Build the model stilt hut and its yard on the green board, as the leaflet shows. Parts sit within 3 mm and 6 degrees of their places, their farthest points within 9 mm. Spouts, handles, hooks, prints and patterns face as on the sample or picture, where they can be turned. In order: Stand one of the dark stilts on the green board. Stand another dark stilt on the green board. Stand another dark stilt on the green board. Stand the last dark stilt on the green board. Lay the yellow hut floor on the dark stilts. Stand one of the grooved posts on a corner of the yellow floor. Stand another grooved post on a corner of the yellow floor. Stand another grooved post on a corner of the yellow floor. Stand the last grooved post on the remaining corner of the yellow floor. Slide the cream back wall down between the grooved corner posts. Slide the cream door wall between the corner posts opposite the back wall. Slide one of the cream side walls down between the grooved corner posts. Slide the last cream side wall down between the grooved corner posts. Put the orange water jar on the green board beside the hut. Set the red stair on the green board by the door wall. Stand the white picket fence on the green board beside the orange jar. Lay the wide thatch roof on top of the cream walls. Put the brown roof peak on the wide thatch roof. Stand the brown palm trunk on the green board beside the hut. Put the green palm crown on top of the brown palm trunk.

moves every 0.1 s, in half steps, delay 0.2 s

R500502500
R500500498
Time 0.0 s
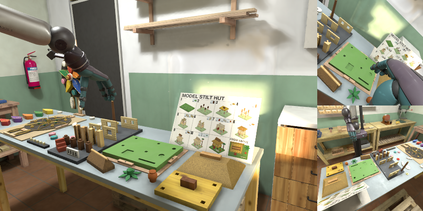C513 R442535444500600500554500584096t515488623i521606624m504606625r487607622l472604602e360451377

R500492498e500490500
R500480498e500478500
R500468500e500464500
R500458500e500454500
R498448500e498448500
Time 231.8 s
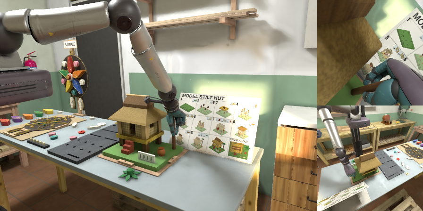C513 R515587493502600494532505594009t513530625i524556625m506552624r490543557l478542552e477469418

hold
R494510501500498500500
R495500503498500500500
hold
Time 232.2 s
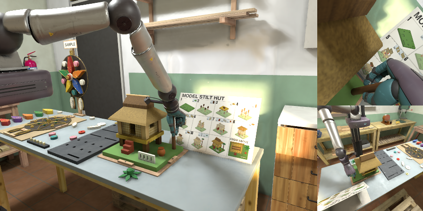C513 R515587493502600494532505594009t513530625i523556625m506552624r490543557l478542552e477469418

R497500504
hold
hold
Rt501505499
R498500502t499500500i500499500m500499500
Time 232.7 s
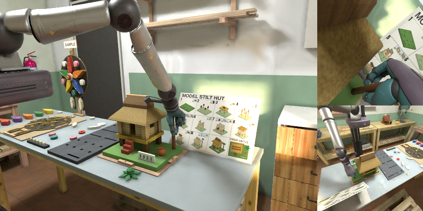C513 R514586493502600492532507594010t513530625i523556625m506553624r490543557l478542552e477467420

Rt500498500i500502500m500502500
R498500500t500496500i500505500m500505500
Rt501492499i500512500m500515500r500500502l500499501
R498498498t502490499i500513501m500516501r500497503l501497503
R498482498t502494499r500498506l500499503
R498464498t501500500i500505500m501505501r500499505l501498503
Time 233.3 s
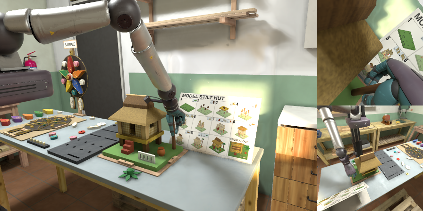C513 R514586493502600493532506594025t513523625i523564625m506563624r490542558l478541552e477467420

R498444498t501503500r500500504l501499505
R498436500
R498430500m500501500r500500502l500501503
R498430500r500500502l500500501
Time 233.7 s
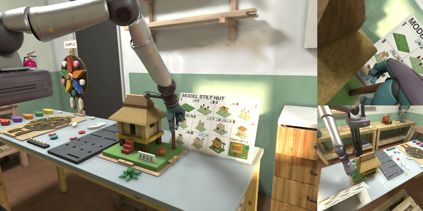C513 R514578493502600493532506594035t515521624i523571625m507571625r490540564l479539558e476460419

R498430500l500500501
R500430498
R498436498
R500444498
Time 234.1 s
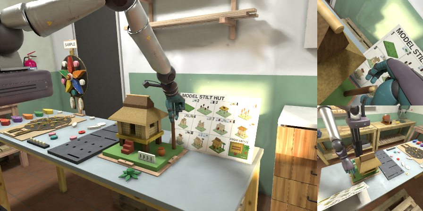C513 R514566493502600493532506594035t515522624i523571625m506571625r490540566l479539560e473451418

R498464500
hold
R498496500
hold
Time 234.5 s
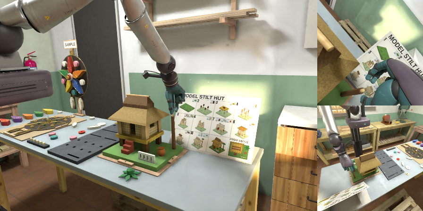C513 R514559493502600493532506594035t515522624i523571625m506572625r490540566l479539560e472446417

hold
R495480495500502500500t500497500i500503500m500503500
R488460488500504500500
R466446467502508500500t500498500
R441452443502512500500
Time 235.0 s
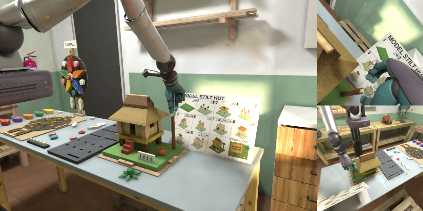C513 R514557493502600493533506594037t515521624i523573625m506573625r490540566l479539560e471445417

R422474424502514500500
R411496413502516500500
R408520410502516500500
R408534410504516501500
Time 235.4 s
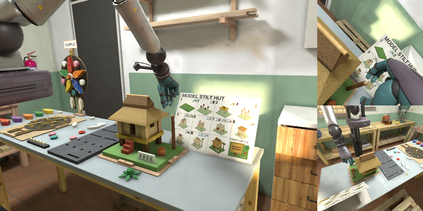C513 R503550482502600494540505591040t515519624i523574625m506574625r490540566l479539560e464430410

R409544412504516501500
R411552415502516500500
R414560419502516500500e506512485
R418570424502516500500e520530487
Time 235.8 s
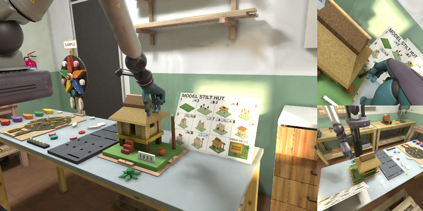C513 R490555469501600496548503588040t515519624i523574625m506574625r490540566l479539560e461427405

R425582429502516502500e534556485
R433592434502514502500e543578484
R443606443502516500500e552600487
R452614455502516500500e553620485
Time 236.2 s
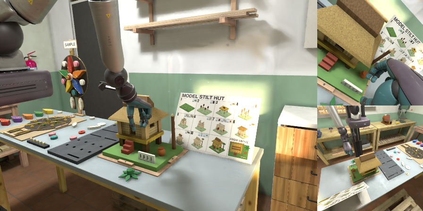C513 R475569455500600497557502582040t515519624i523574625m506574625r490540566l479539560e466434402

R464620467502516500500e550630491
R475620476502514500500e540634489
R484604486502512500500e529614498
R491580493502510500500e517590496
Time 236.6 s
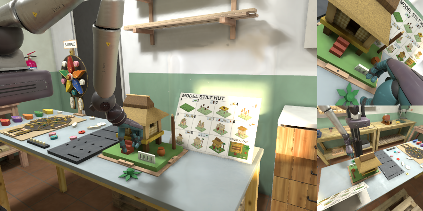C513 R469588448500600499564501577040t515519624i523574625m506574625r490540566l479539560e474455399

R496548497
hold
hold
hold
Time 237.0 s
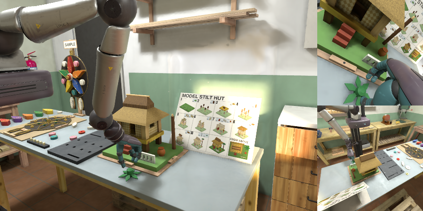C513 R467598447499600500567501574040t515519624i523574625m506574625r490540566l479539560e476466399

hold
R500516500500500498500
R500534498
R498546498
R498546500
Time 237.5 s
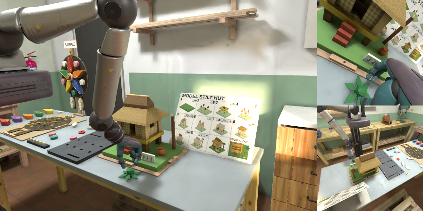C513 R468601447500600500567500574040t515519624i523574625m506574625r490540566l479539560e477469399

R498532502
R500518500
hold
hold
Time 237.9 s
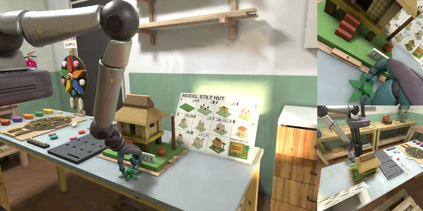C513 R468606447500600500567500574040t515519624i523574625m506574625r490540566l479539560e477475399

hold
Rt500506500i500495500m500495500
hold
Rm500495500
Rt500504500i500495500m500495500
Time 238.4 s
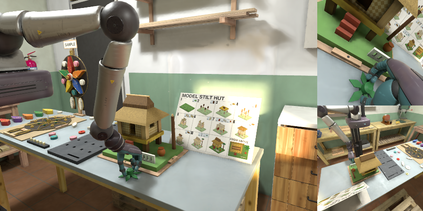C513 R468607447500600500567500574035t515522624i523572625m506572625r490540566l479539560e477475399

Rt500504500m500495500
Rt500504500i500495500m500495500
Rt500504500i500495500m500495500
Rt500504500i500495500m500495500
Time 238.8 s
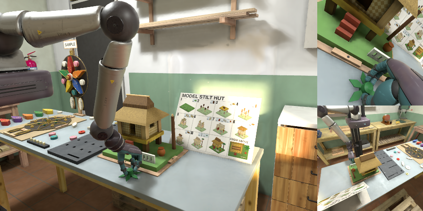C513 R468607447500600500567500574023t515528624i523566625m506566625r490540566l479539560e477475399

Rt500501500i500499500m500499500
Rt501508498i500498499m500497498r500500499l500500499
Rt501515495i499495498m500495497r500500497l501500497
Rt502518494i499492497m499492496
R498498500t501516495r500500497l501501497
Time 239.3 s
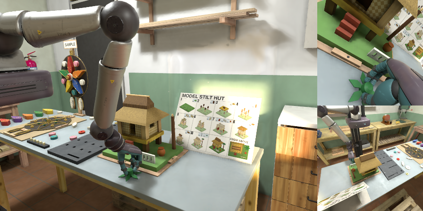C513 R468607447500600500567500574020t515528625i524564626m506563626r490540566l478539560e477475399

R498480500t501516495i499491497m499491496r500500497l501501497
R500454502m500491497
R502418502500498500500r500500497l500500498
R503390505500496500500e482380495
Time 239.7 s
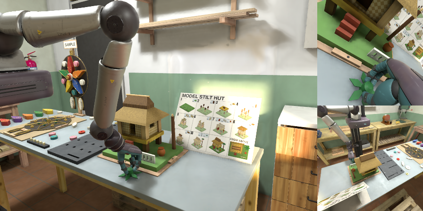C513 R468606447500600500567500574017t515531624i524563625m506563625r490540562l479540556e477475399

R507370507500494500500m500492497r500501497l500500498e469358494
R512362512500494500500e456348498
R519362521500494500500e443346502
R528366528500494500500r500501498l500501499
